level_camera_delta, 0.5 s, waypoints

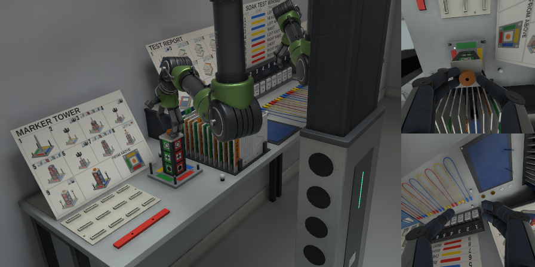R 321 453 1601, -15 95 27, -87 0 -50, 50, tips 0 -34 145, 12 33 147, -12 33 147. L -138 550 1213, -1 100 1, -64 -1 77, 30, tips 0 24 145, 12 -24 147, -12 -22 146. Base. Camera 715, -3 43 90, 100 6 0

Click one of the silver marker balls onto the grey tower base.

R500500500500500500499i500500500m500499500 L500500499499466499504t500502501i500499500m500496500 B500500500
